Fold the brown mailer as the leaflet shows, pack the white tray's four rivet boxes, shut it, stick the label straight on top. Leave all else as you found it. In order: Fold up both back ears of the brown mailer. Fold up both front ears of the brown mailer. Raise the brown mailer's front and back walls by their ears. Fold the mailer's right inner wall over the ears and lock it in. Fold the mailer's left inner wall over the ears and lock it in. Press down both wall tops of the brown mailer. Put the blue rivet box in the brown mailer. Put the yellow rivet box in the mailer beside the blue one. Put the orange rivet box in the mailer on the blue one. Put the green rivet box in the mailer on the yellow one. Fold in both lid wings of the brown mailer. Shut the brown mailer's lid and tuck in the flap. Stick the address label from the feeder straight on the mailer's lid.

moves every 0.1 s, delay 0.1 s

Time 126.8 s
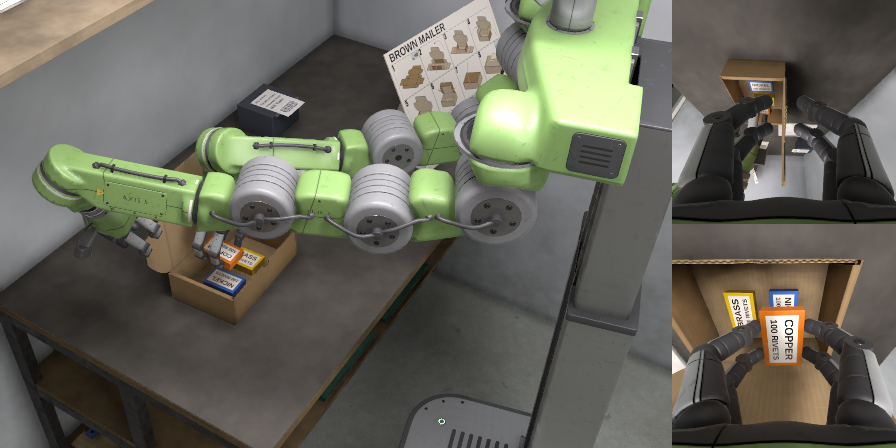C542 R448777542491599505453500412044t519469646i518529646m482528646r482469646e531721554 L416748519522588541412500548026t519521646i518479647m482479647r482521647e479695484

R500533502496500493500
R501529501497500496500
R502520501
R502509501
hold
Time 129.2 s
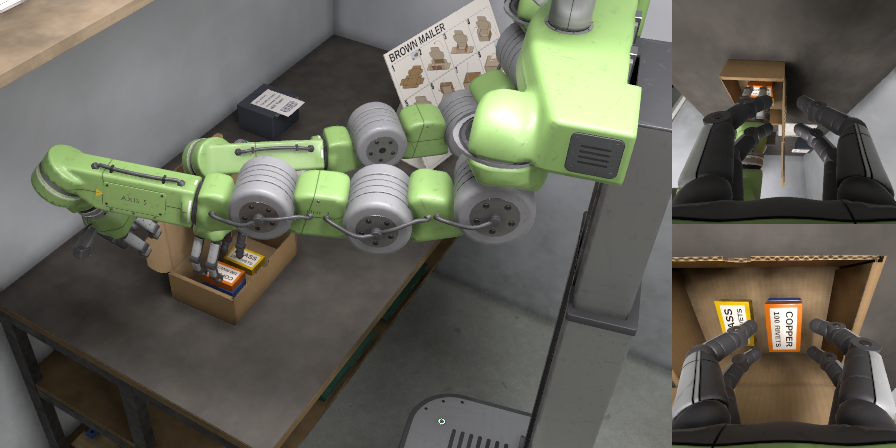C542 R448783543500600500453500412057t519463646i518536646m482536647r482464646e525718555 L415748519523588541412500548026t519521646i518479647m482479647r482521647e479695484

R526478544500501501500
R531491553500502503500
R533499557501504506500
R533502558502506508500
R531503558502508509500
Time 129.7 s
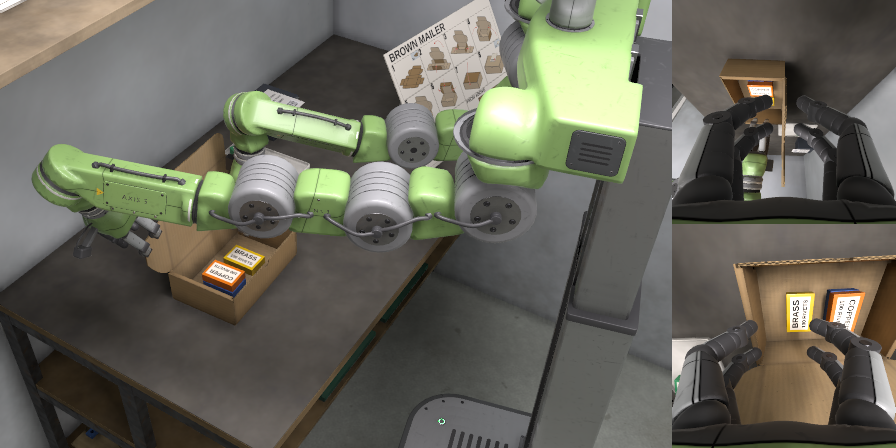C542 R464775571490600501448496415057t519463646i518536646m482536647r482464646e546728568 L416748519523588541412500548026t519521646i518479647m482479647r482521647e479695484

R527503559502509509500
R521504561503510508500
R515505563503510507500
R505506562503510505500
R495506562503510503500
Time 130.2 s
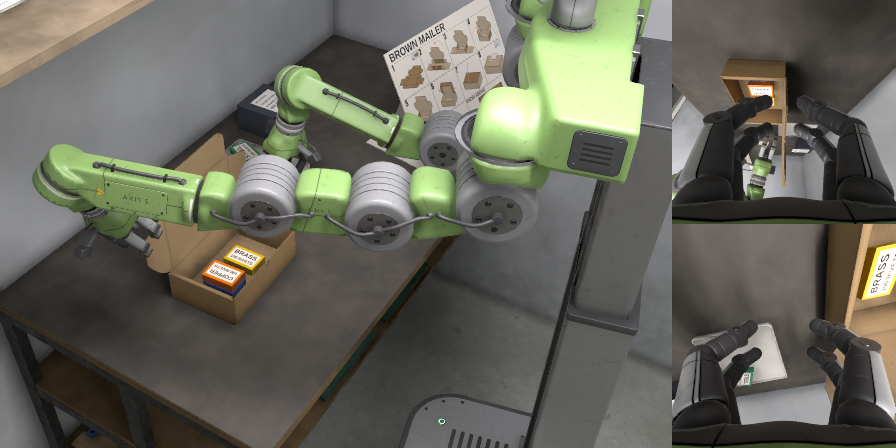C542 R473777600477597507436491424057t519463646i518536646m482536647r482464646e559736575 L416748519523588541412500548026t519521646i518479647m482479647r482521647e479695484

R485505560501509501500
R479505559500509500500
R473504557500509499500
R470504554499508498500
R471504549499506498500
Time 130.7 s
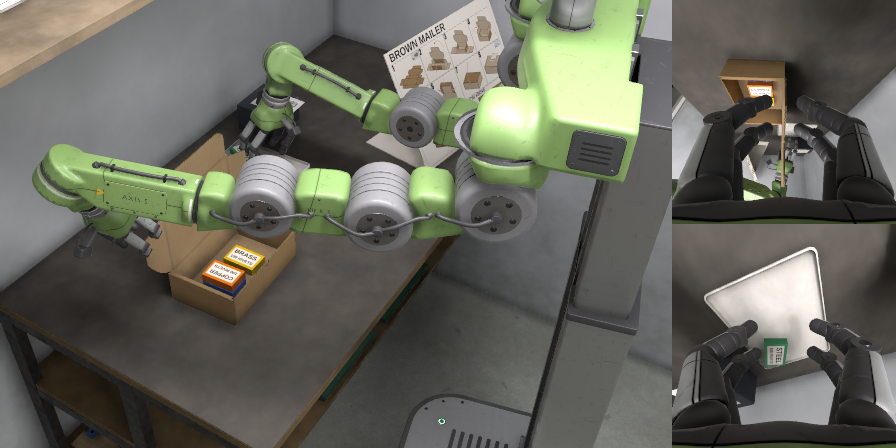C542 R461781635480598510423491437057t519463646i518536646m482536647r482464646e542728594 L416748519522588541412500548026t519521646i518479647m482479647r482521647e479695484

R473505544500505499500
R479507533
R486508522
R493505511
hold
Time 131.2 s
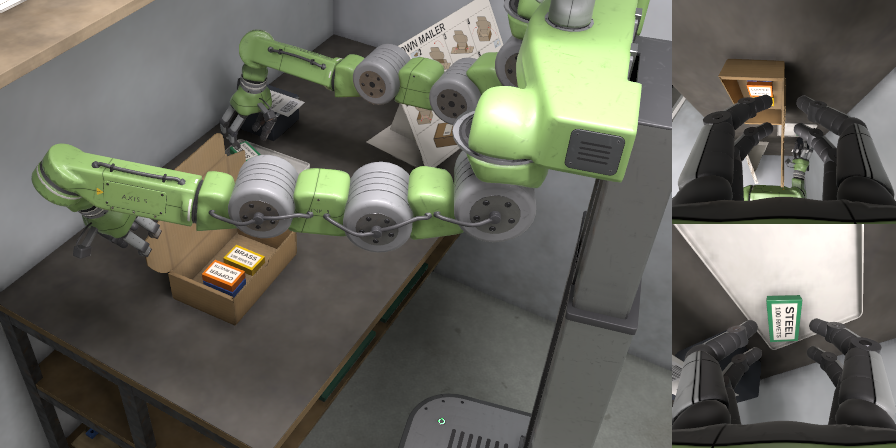C542 R451785652483598510420492440057t519463646i518536646m482536647r482464646e530715605 L415748520522588541412500548026t519521646i518479647m482479647r482521647e479695484

R501499498
R501499498500500500500
hold
hold
hold
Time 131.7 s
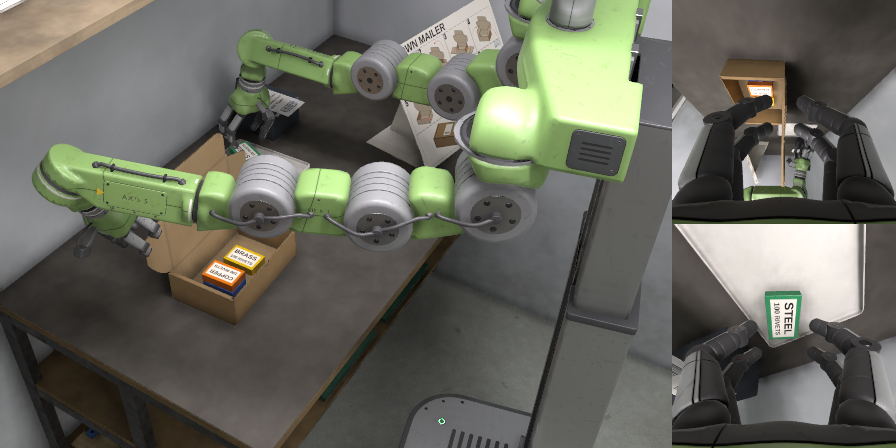C542 R451785652482598511420492440057t519463646i518536646m482536647r482464646e528714606 L416748519523588541412500548026t519521646i518479647m482479647r482521647e479695484

hold
R503498498
R503498497
R503499497
hold
hold
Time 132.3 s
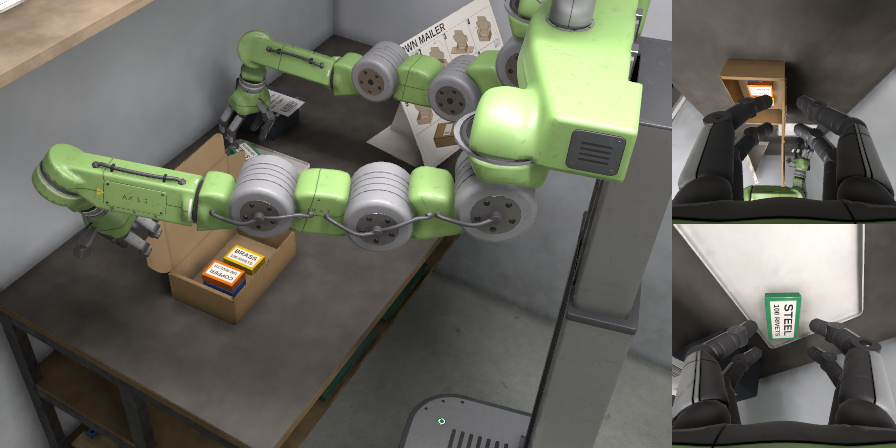C542 R451785652482598511420492440057t519463646i518536646m482536647r482464646e529714605 L416748519523588541412500548026t519521646i518479647m482479647r482521647e479695484

R501508498500501500500
R500517498500502501500
R500521498
R501520499500501500500
R502516499
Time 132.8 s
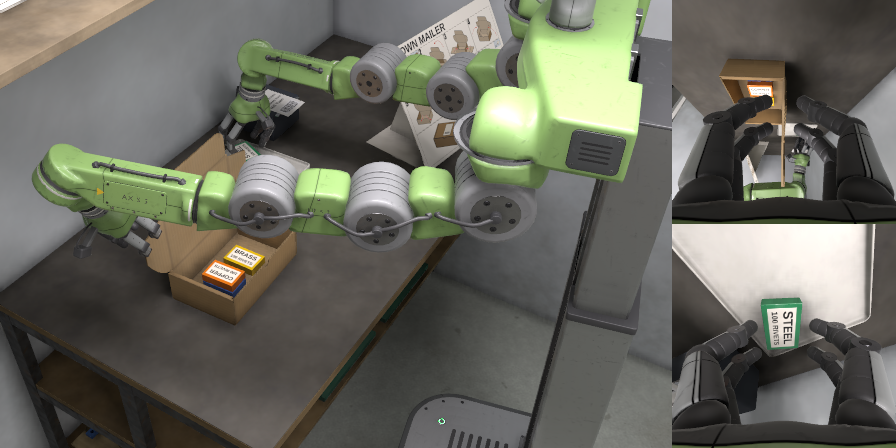C542 R450791651482598511419492442057t519463646i518536646m482536647r482464646e528715606 L416748519522588541412500548026t519521646i518479647m482479647r482521647e479695484

R502511498
R503505498500500501500
hold
Rt500500501
hold
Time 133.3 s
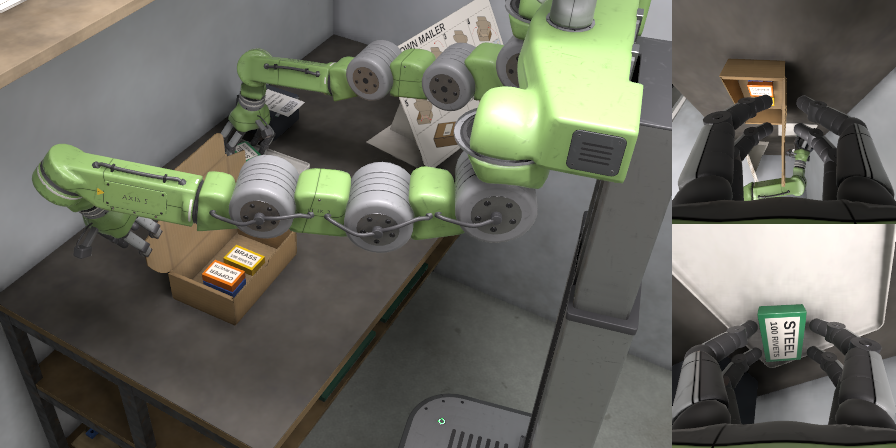C542 R450796651482598511419492442057t518463646i518536646m482536647r482464646e526714607 L416748519522588541412500548026t519521646i518479647m482479647r482521647e479695484

R503503498t500502501i500497500m500497500r500503500
Rt500505500i500495500m500495500r500505500
R503503498
Rt500505500i500495500m500495500r500505500
Rt500505500i500495500m500495500r500505500
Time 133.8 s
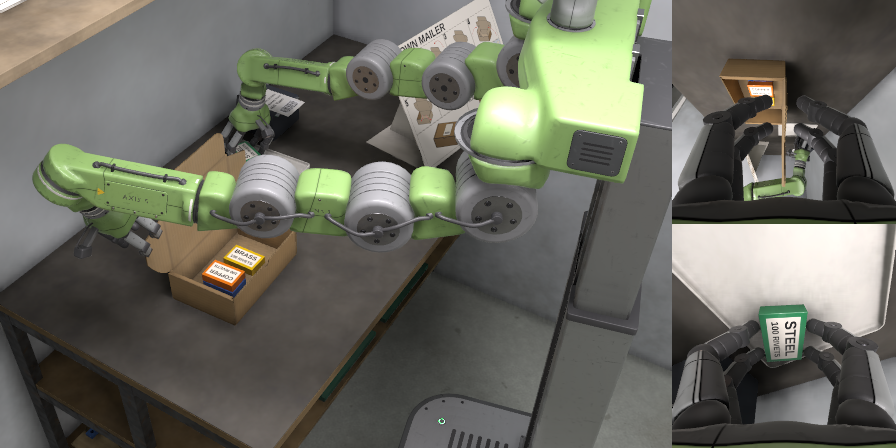C542 R450796651482598511419492442051t518466646i518532646m482532647r482468646e526714607 L416748519522588541412500548026t519521646i518479647m482479647r482521647e479695484

Rt500505500
Rt500505500i500501500m500499500r500499500
Rt500501500i500498500m500498500r500502500
Rt500504499i500493498m500492498r500508498
Rt500505499i500489498m500490498r500511498
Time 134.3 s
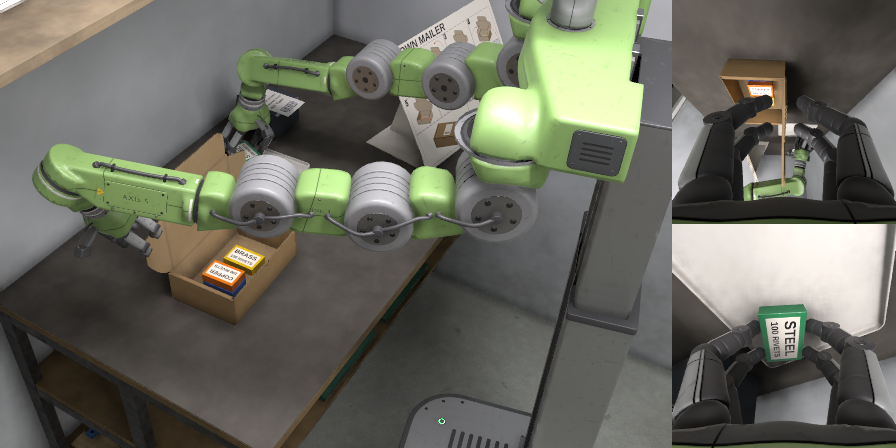C542 R450796651482598511419492442046t518468646i518530647m482530647r482469647e526714607 L416748519522588541412500548026t519521646i518479647m482479647r482521647e479695484

Rt500506499i500491498r500510498
Rm500492498
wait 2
R503492498
R504481496e506509496
R508471488
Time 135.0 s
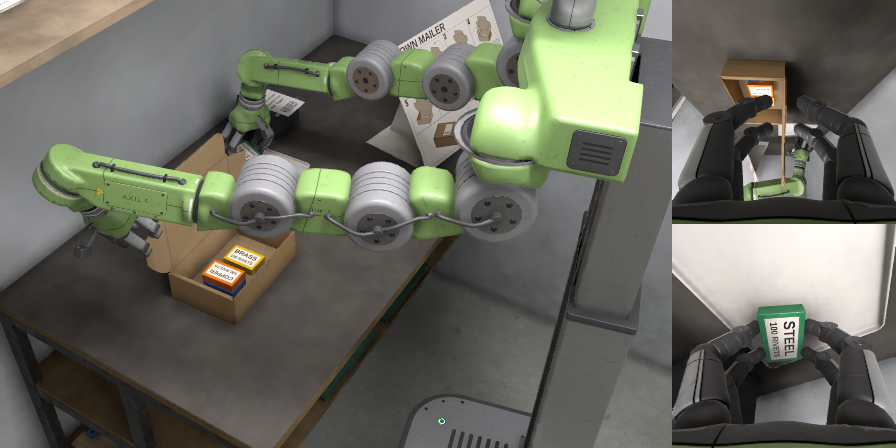C542 R450796651483598511419492442043t518469646i518528646m482528646r482470646e526714606 L416748519523588541412500548026t519521646i518479647m482479647r482521647e479695484

R515469476r500504499
R523473464500497501500
R527477456501495502500
R530483450501493503500e534531469
R529486448501491503500e535527469 Le499501501
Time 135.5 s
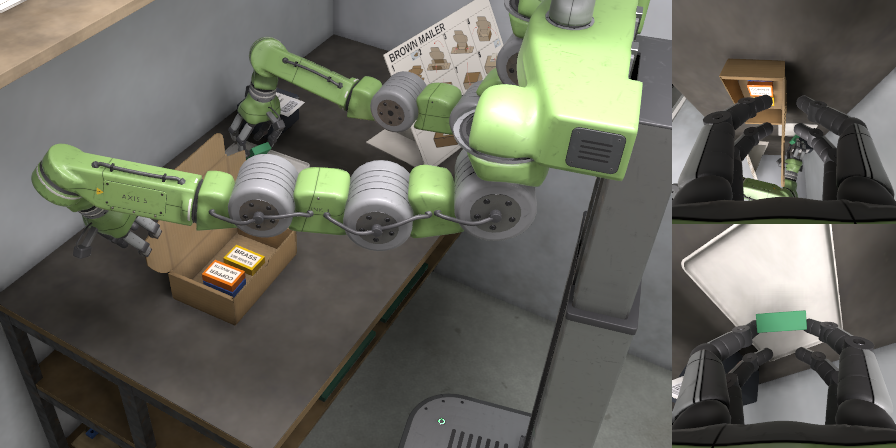C542 R460781634479597511422490438044t518469646i518529646m482521645r482478645e544732591 L416748519523588541412500548026t519521646i518479647m482479647r482521647e479695484

R527488446501490503500
R524488444501490503500
R519490442500489501500
R512490441500489500500
R503492441499489499500
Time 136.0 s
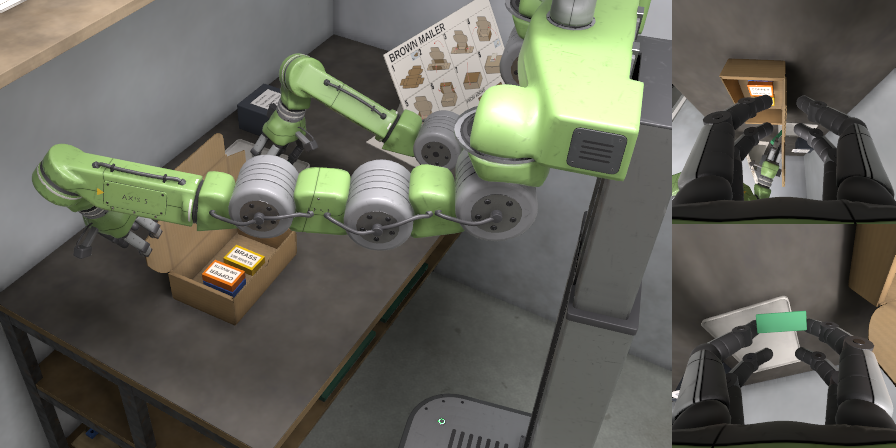C542 R471775608472595510434488426044t518469646i518529646m482521645r482478645e559739578 L416748519523588541412500548026t519521646i518479647m482479647r482521647e479695484

R494494440498489498500
R485496441498490496500
R480498443499491495500
R478499447499492495500
R479500452499493496500
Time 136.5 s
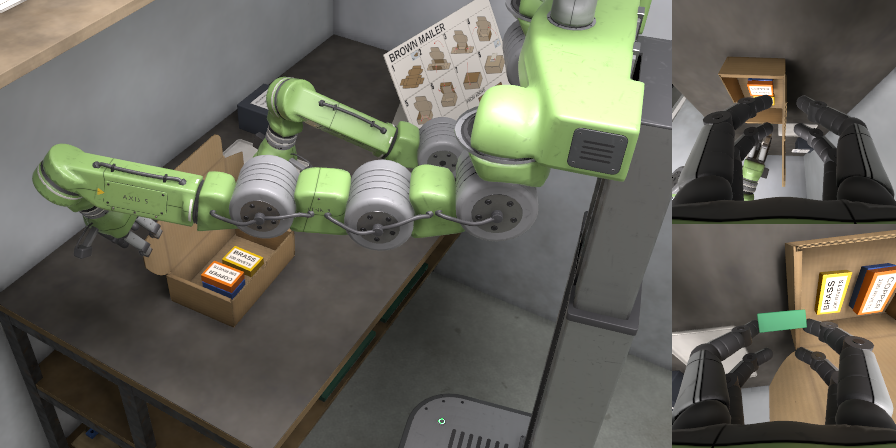C542 R466773576475597504448490415044t518468646i518528646m482521645r482478645e556736569 L416748519522588541412500548026t519521646i518479647m482479647r482521647e479695484

R483501462499496498500
R487502473
R493501485
R499499495
R502499501499500500500
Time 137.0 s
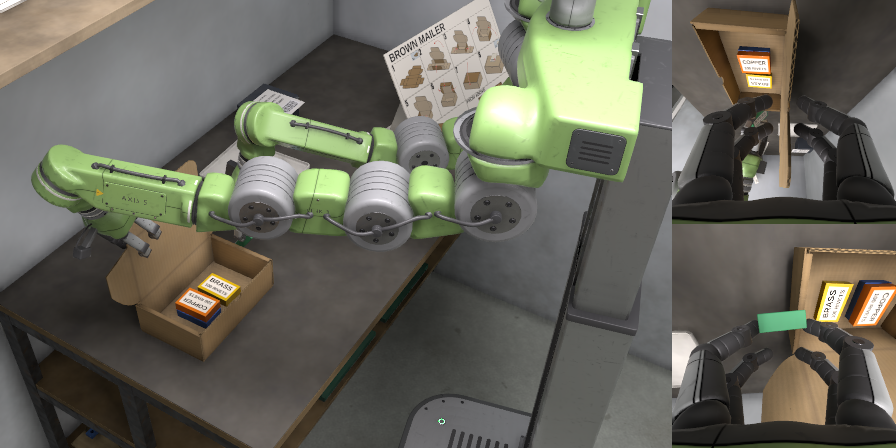C542 R457774558479598502453492412044t518468646i518528646m482521645r482478645e546731563 L415748519523588541412500548026t519521646i518479647m482479647r482521647e479695484

hold
hold
R502494502500501500500
R503488504500503500500
R502480502501503499500
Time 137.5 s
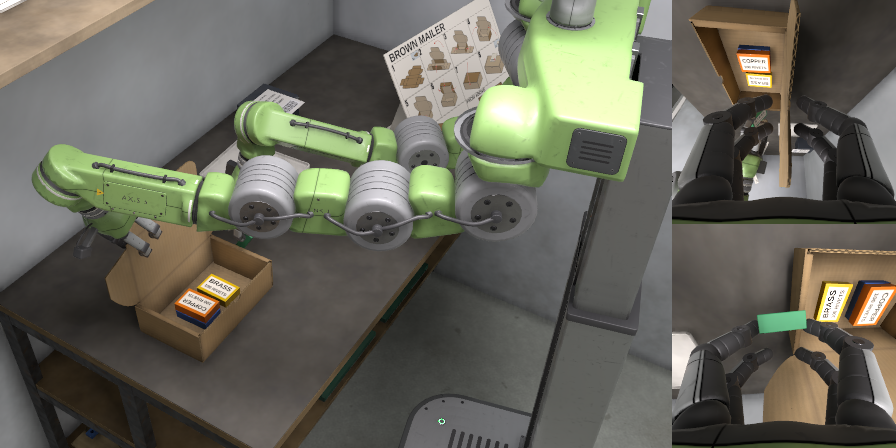C542 R457773558479598501453491412044t518468646i518528646m482521645r482478645e546730563 L416748519523588541412500548026t519521646i518479647m482479647r482521647e479695484

R499476497502502498500
R493478488502501497500
R487486479502501497500
R483492472502501497500
R482496470502500498500
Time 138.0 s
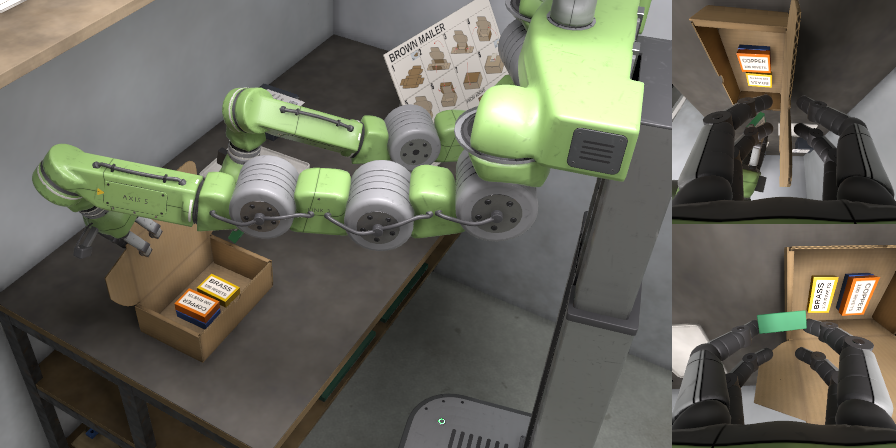C542 R454764554483598505449496414044t518468646i518528646m482521645r482478645e539722560 L416748519522588541412500548026t519521646i518479647m482479647r482521647e479695484

R483500470501500499500
R484502472501500499500
R488509478
R493517486e491503492
R498520493500500501500e495509496
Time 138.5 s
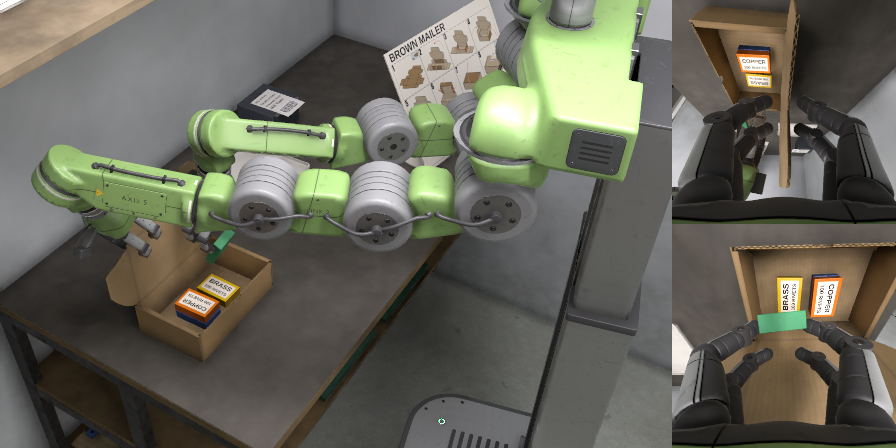C542 R445765539487599508449500414044t518468646i518528646m482521645r482478645e528713551 L415748519523588541412500548026t519521646i518479647m482479647r482521647e479695484

R500517498e497509498 Le499499500
R501509500
R502503501
hold
hold
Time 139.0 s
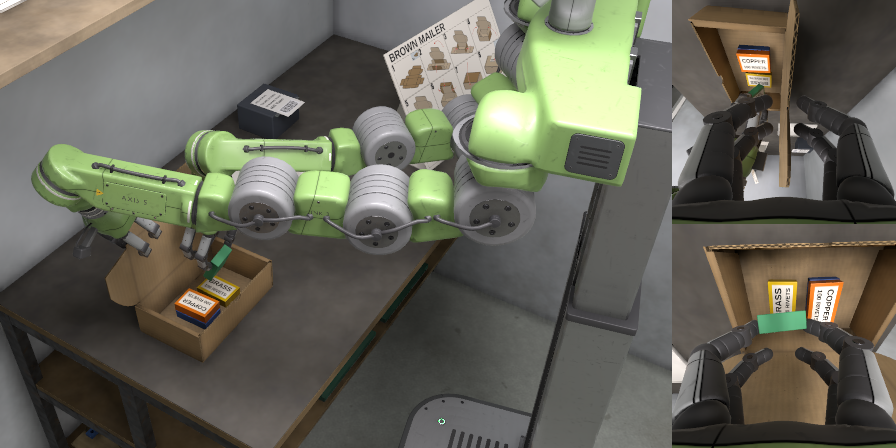C542 R443773537487599508449500414044t518468646i518528646m482521645r482478645e527717550 L415748519523588541412500548026t519521646i518479647m482479647r482521647e479696484

hold
hold
R501499502
hold
R502499502
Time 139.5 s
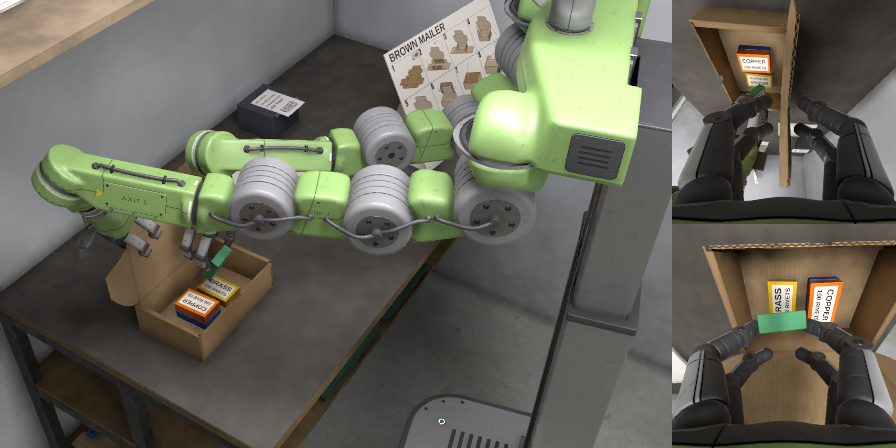C542 R443773537486599508449500414044t518468646i518528646m482521645r482478645e527717550 L415748519523588541412500548026t519521646i518479647m482479647r482521647e479696484

R502499501
hold
hold
R496504505495500502500
R488512511489500506500
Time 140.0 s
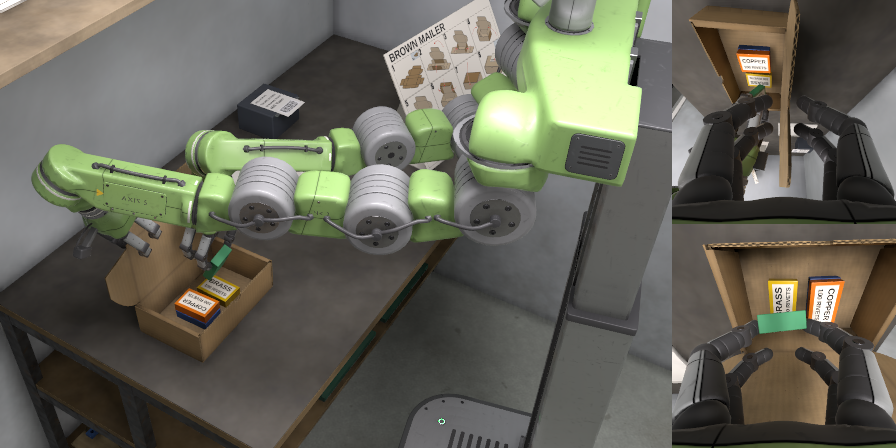C542 R443773537486599508449500414044t518468646i518528646m482521645r482478645e527717550 L415748519523588541412500548026t519521646i518479647m482479647r482521647e479696484

R489515512490501506500
R496513507
R501510501
R503506498
R506504497501499502500
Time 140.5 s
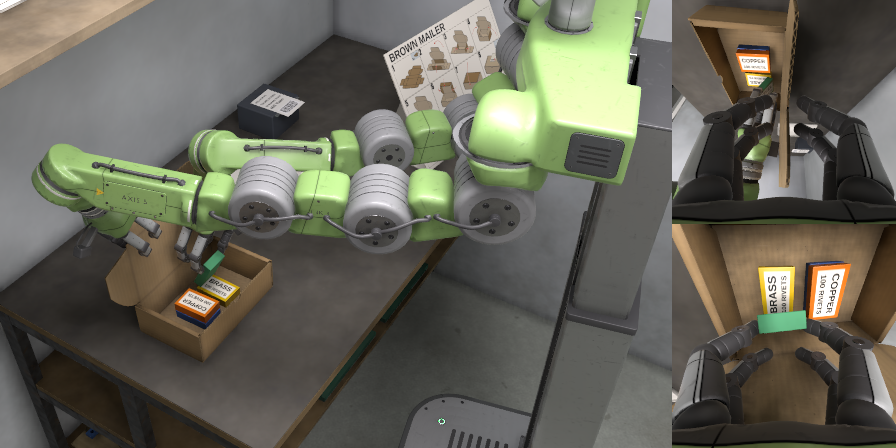C542 R439780540480598497448487415044t518468646i518528646m482521645r482478645e528723555 L415748519523588541412500548026t519521646i518479647m482479647r482521647e479696484

R509503496502498503500
R511504496503497504500
R512505495503497504500
R512507494503497503500
R511508494503497503500
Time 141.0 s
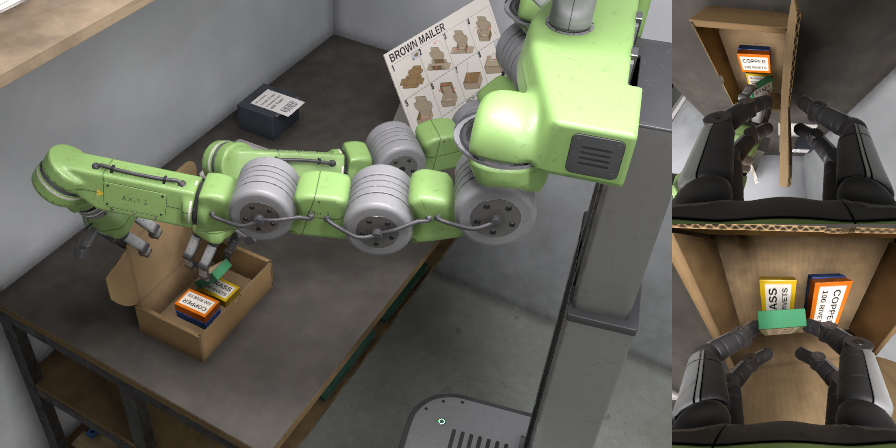C542 R443783537475597500453488413044t518468646i518528646m482521645r482478645e535730554 L416748519523588541412500548026t519521646i518479647m482479647r482521647e479696484

R510509495503498504500
R509509496504498504500
R507508497504498503500
R506508497503498502500
R505508498
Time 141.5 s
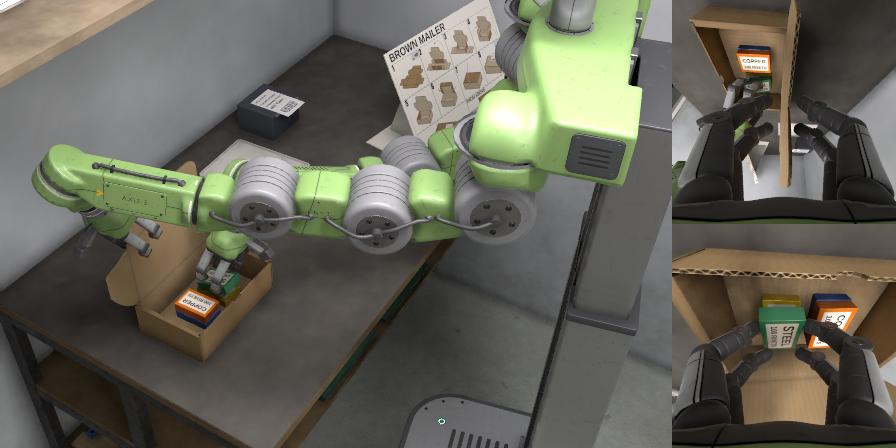C542 R447787535469595505457491410044t518468646i518528646m482521645r482478645e541735552 L416748519523588541412500548026t519521646i518479647m482479647r482521647e479696484

R504507498501499500500
R503503499
R502500500
hold
hold
